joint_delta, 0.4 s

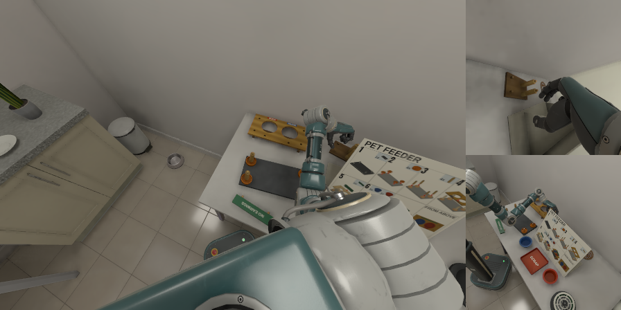R joints 10 21 31 88 -44 -93 39, 326 -614 142, -46 -23 -86, 4 -97 24, 40, tips 15 19 124, 24 74 126, 7 74 125, -10 40 66, -21 39 59. Torso joints 841. Base. Camera 115 -29 726, 47 -17 -86, -35 -94 0

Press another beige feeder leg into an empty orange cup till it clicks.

R539597551324549623506501t500500500i500500500m500500500r500500500l500500500 B500500500
